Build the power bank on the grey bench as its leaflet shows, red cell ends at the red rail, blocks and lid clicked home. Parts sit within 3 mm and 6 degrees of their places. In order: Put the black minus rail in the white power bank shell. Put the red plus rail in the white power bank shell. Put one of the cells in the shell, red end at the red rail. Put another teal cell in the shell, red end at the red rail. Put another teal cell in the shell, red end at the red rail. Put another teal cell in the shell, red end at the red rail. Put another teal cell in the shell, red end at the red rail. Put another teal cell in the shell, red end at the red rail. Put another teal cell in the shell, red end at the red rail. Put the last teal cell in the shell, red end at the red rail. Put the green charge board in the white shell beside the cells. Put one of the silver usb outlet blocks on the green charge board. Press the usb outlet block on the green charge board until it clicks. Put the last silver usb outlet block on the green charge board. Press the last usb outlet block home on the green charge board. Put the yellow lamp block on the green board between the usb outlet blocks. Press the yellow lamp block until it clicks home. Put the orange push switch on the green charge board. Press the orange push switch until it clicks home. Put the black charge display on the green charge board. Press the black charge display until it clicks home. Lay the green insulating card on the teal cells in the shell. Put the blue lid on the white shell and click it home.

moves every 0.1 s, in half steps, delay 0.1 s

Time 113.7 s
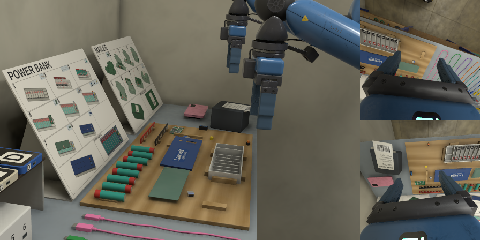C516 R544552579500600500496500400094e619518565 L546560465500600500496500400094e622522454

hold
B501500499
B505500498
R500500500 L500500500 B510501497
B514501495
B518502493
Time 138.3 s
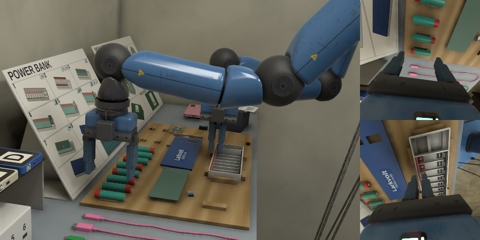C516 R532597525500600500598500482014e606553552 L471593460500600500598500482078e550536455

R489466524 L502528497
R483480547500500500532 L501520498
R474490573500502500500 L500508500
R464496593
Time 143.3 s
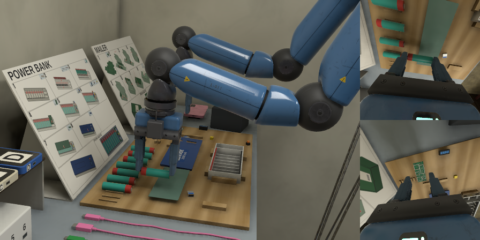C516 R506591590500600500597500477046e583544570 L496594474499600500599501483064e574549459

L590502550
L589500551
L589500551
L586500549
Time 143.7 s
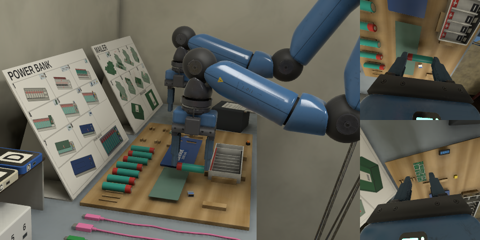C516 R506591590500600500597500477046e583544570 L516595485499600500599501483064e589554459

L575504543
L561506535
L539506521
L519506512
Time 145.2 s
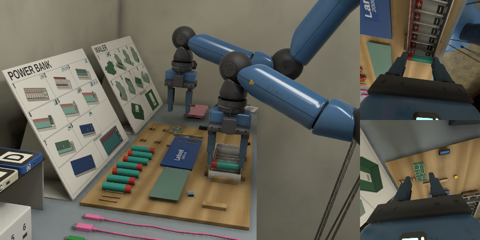C516 R506591590500600500597500477046e583544570 L535597496500600500599500483064e602555455

L502512501
L502514501
L500514500
L500508500
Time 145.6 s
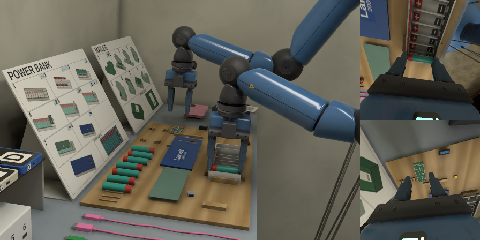C516 R506591590500600500597500477046e583544570 L535600496500600500599500483064e602555455

L500504500500500500510
L500502500500500500508
hold
hold
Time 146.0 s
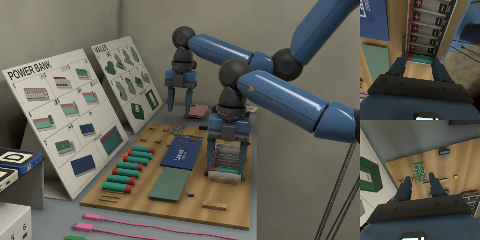C516 R506591590500600500597500477046e583544570 L535601496500600500599500483071e602555455

hold
hold
L501492498
L498482499
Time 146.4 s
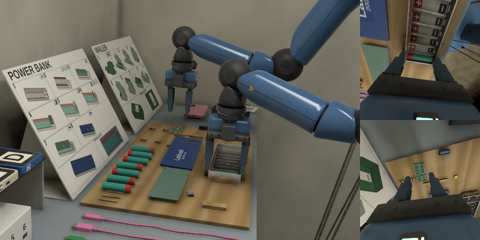C516 R506591590500600500597500477046e583544570 L535600496500600500599500483072e602555455

L491476496
L476474489500500500506
L447484478
L422494467
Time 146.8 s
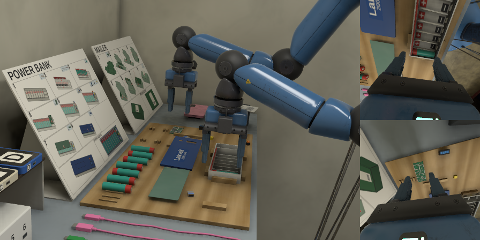C516 R506591590500600500597500477046e583544570 L531595494500600500598500483072e600555456

L405498460
L401500456
L398500457
L398498457
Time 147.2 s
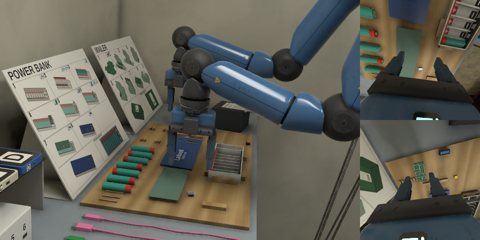C516 R506591590500600500597500477046e583544570 L510595486501600500599499483078e586553460

L398498457
L399498455
L399500458
L405502460
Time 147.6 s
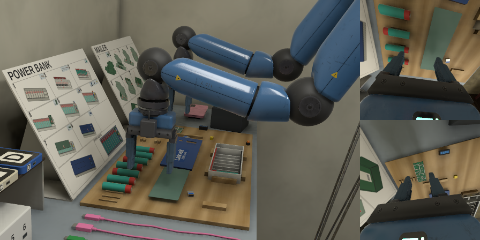C516 R506591590500600500597500477046e583544570 L488595476501600500599499483078e568547461

L427508468
L453514480
L476514492499500502500
L493510500
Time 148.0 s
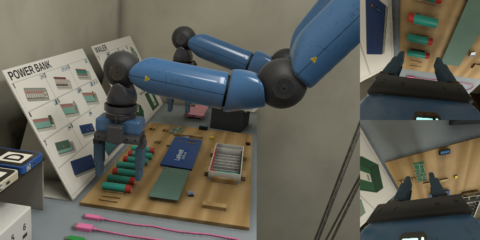C516 R506591590500600500597500477046e583544570 L473598470501600500599499483078e552537459

L502506501
hold
hold
hold
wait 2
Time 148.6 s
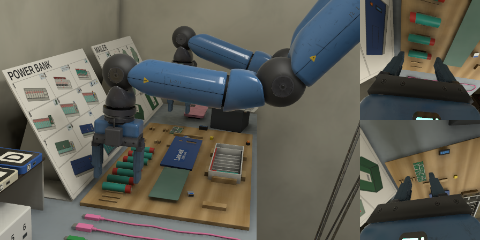C516 R506591590500600500597500477046e583544570 L473599470500600500599500483078e552538460

L502504501
L500510500
L500516500
L500518500
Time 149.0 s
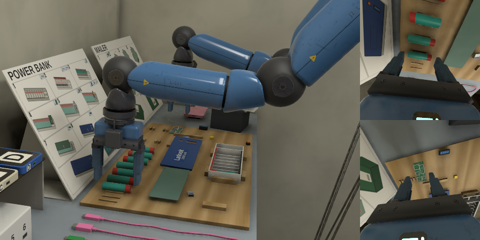C516 R506591590500600500597500477046e583544570 L473600470500600500599500483078e552537460

L500516500
L500508500500500500482
hold
L500500500
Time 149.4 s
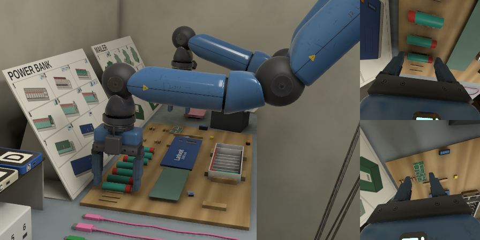C516 R506591590500600500597500477046e583544570 L473603470500600500599500483078e552537460

hold
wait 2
L500498500
L500490500
L502478501
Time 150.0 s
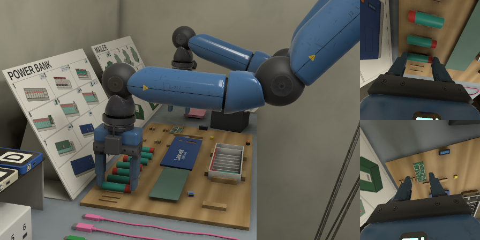C516 R506591590500600500597500477046e583544570 L473603470500600500599500483064e552537460

L506466502500506500500
L515460506500518500500
L532470517500546500500
L549484524500572500500
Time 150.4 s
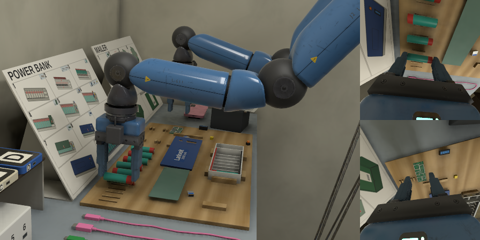C516 R506591590500600500597500477046e583544570 L475597471500600500597500477064e554539460

L565494530500590500500
L571498535500600497500
L573500536500604497500
L573500536500604500500
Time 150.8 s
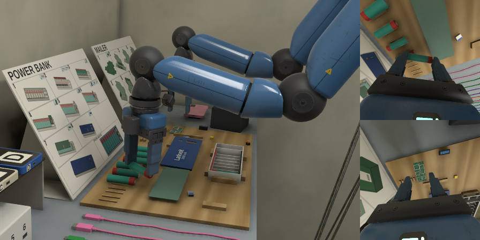C516 R506591590500600500597500477046e583544570 L488595477500600500563500423064e565545461

L573500536500606500500
L573500536498606499500
L573500536498604499500
L573500536501604498500
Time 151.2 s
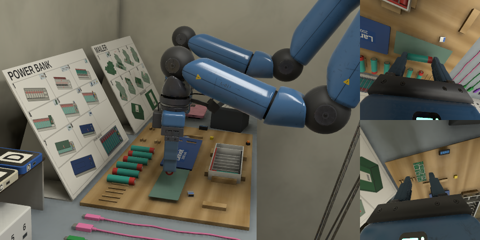C516 R506591590500600500597500477046e583544570 L504595485499600499488499401064e579551461

L573500536501604498500
L573500536500606500500
L573500536500606500500
L571500535500602497500
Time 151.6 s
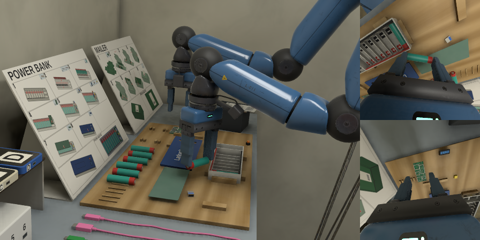C516 R506591590500600500597500477046e583544570 L520595493499600500420499440064e591554460

L565502530500594497500
L553504527500580500500
L534506518500550500500
L518508509501524498500
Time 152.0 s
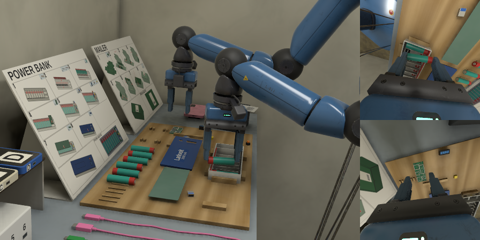C516 R506591590500600500597500477046e583544570 L534595500500600500400500506064e599555457

L506504502501510498500
hold
hold
hold
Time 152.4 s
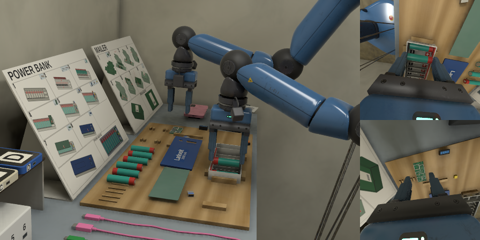C516 R506591590500600500597500477046e583544570 L536596501500600500402500518064e600555457

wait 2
L502502501
L502506501
L500510500
L500512500
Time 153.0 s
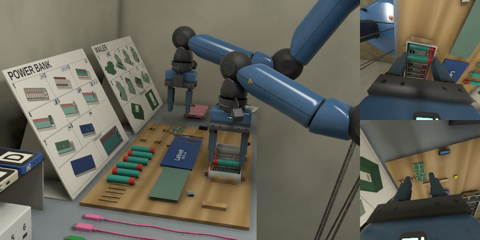C516 R506591590500600500597500477046e583544570 L536598501500600500402500517064e600555457

L501514498
L503512500
L500508500
L500506500502500501510
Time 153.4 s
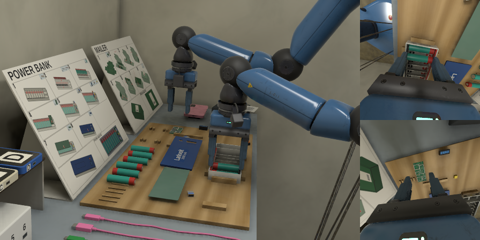C516 R506591590500600500597500477046e583544570 L536600501500600500401500517064e601555456

L500502500502500501508
hold
hold
hold
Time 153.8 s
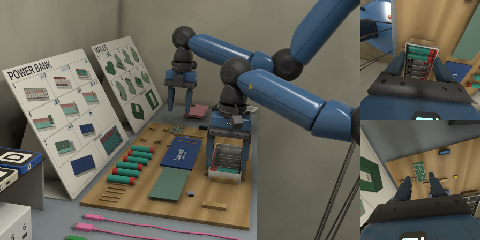C516 R506591590500600500597500477046e583544570 L536601501500600500401500517074e601555456

hold
hold
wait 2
L500492500
L498482499
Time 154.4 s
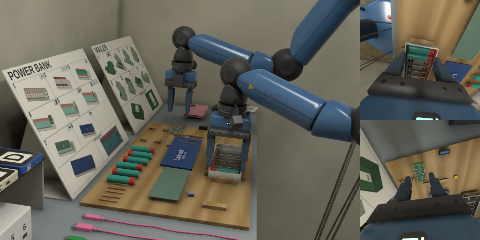C516 R506591590500600500597500477046e583544570 L536600501500600500402500517072e601555456

L491476496
L477476491498500499506
L449484485
L422494474
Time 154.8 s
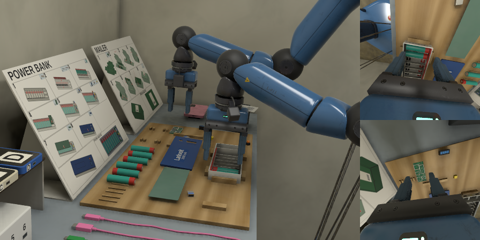C516 R506591590500600500597500477046e583544570 L532596500500600500402500517072e599555457

L405498467
L398498467
L396498465
L397498464
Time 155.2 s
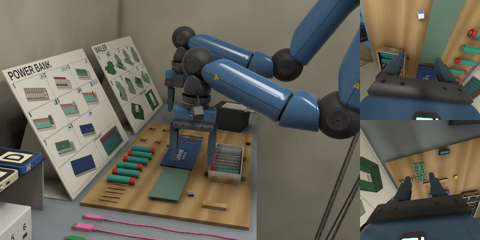C516 R506591590500600500597500477046e583544570 L511595493501600500402501517078e585553462

L396500465
L396500465
L401500466
L407500468
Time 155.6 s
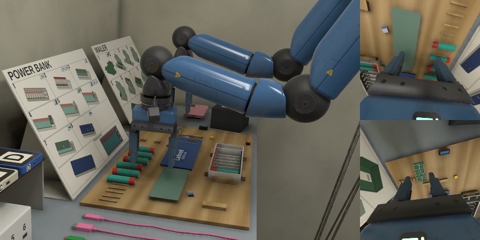C516 R506591590500600500597500477046e583544570 L489595485501600500402501517078e567546464

L426508475
L452514484
L478516493
L494512498
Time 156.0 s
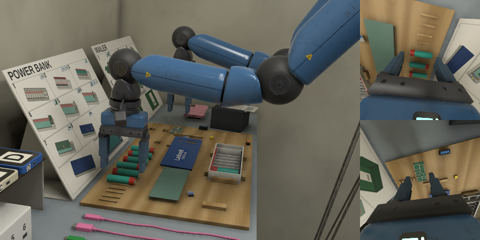C516 R506591590500600500597500477046e583544570 L474598481501600500402501517078e553537464

hold
hold
hold
hold
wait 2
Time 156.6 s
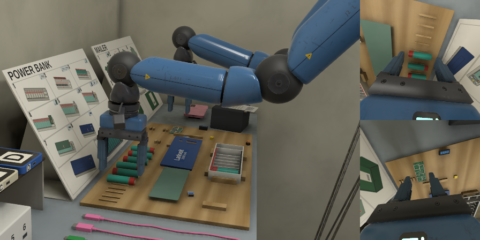C516 R506591590500600500597500477046e583544570 L474599481500600500402500517078e552537464

L502504501
L502510501
L500516500
L500518500
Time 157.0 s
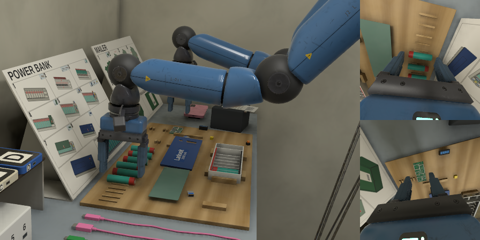C516 R506591590500600500597500477046e583544570 L475601481500600500402500517078e552537464

L500514500
L500508500502500501482
L500502500
hold
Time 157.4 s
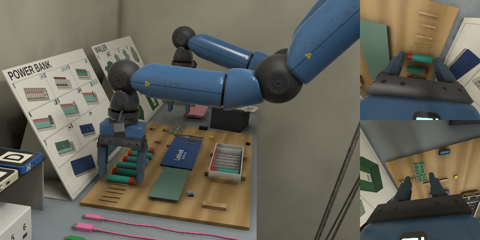C516 R506591590500600500597500477046e583544570 L474603481500600500402500517078e552537464

L500500500
hold
hold
L500498500
L500490500
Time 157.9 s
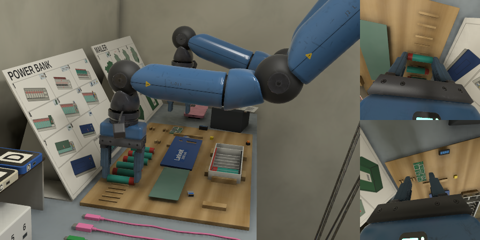C516 R506591590500600500597500477046e583544570 L474603481500600501402500517064e552537464

L502480501500498500500
L506466502500492500500
L514460505500482500500
L530468513500456500500
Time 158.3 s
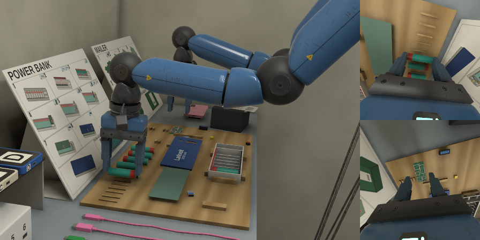C516 R506591590500600500597500477046e583544570 L475598481499600501401499513064e553538464

L550484520498430499500
L565494526498410499500
L570498530500400500500
L572500531501396498500
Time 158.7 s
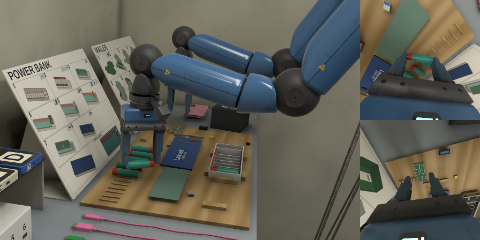C516 R506591590500600500597500477046e583544570 L487595486499600500410499457064e562543464

L573500529501394498500
L575500530501394498500
L572500531500396500500
L572500531500396500500
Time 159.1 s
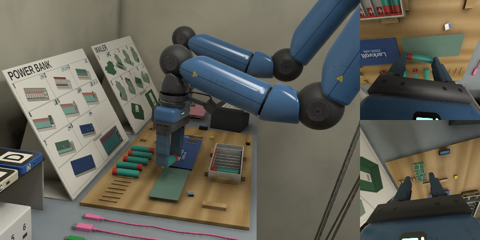C516 R506591590500600500597500477046e583544570 L503595492500600500467499405064e575549464

L575500530501394498500
L573500529501394498500
L572500531500394500500
L572500531500396500500
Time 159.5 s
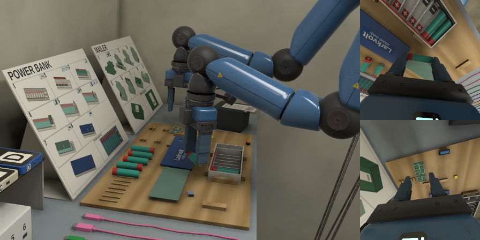C516 R506591590500600500597500477046e583544570 L519595499500600499545499411064e586553463

L569500528501400498500
L564502525501408498500
L555506523500418500500
L538506516502444501500
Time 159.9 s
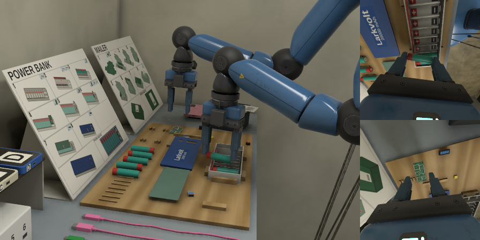C516 R506591590500600500597500477046e583544570 L533595505500600499593499463064e595555460

L520506507503472500500
L505504504501490498500
hold
hold
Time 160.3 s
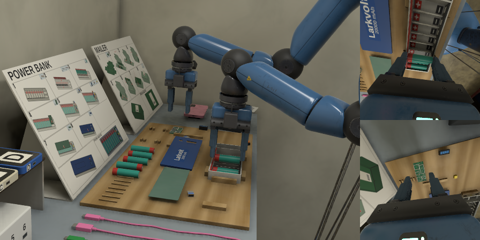C516 R506591590500600500597500477046e583544570 L537596507501600500599499483064e598555459

hold
hold
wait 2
L501502498
L501506498
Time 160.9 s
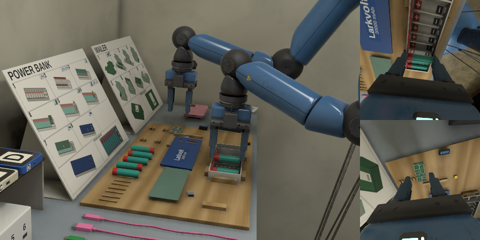C516 R506591590500600500597500477046e583544570 L537596507501600500598499483064e598555459

L500510500500498500500
L500512500
L501512498
L501512498
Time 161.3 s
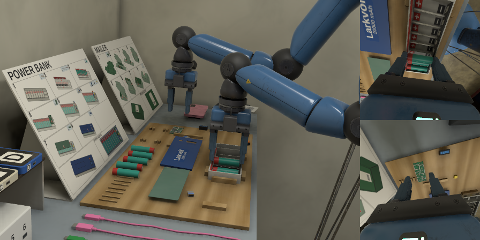C516 R506591590500600500597500477046e583544570 L537599507501600500599499483064e599555459

L500510500
L500506500500500500510
L500502500500500500508
hold
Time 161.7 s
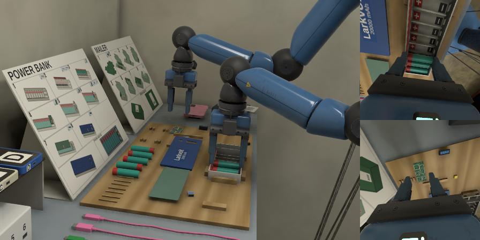C516 R506591590500600500597500477046e583544570 L537601507501600500599499483064e599555458

hold
hold
hold
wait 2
L500490500
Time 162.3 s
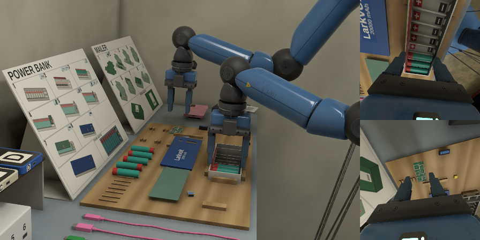C516 R506591590500600500597500477046e583544570 L537601507501600500599499483072e599555458

L498482499
L492476497
L479476495500500500506
L450484487
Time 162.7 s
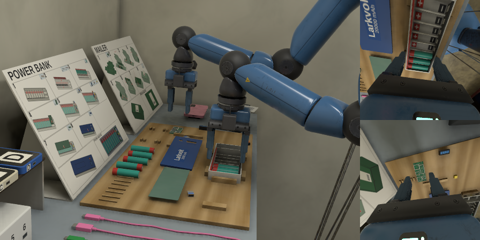C516 R506591590500600500597500477046e583544570 L536597506501600500599499483072e598555459

L423494480
L406498475
L399498475
L397498474
